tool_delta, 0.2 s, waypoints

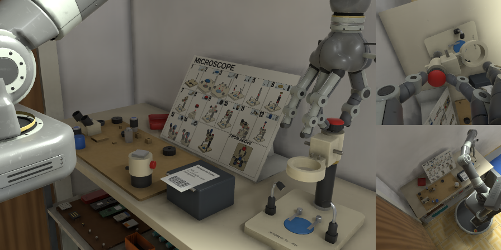R 302 245 737, 1 100 0, -92 0 -39, 33, tips 0 -33 175, 30 94 176, 0 24 178, -30 95 176. Base. Camera 473, 0 34 94, 100 -1 0

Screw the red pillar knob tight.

R497500501499500494504t500497500i500500500m500502500r500500500 B500500500
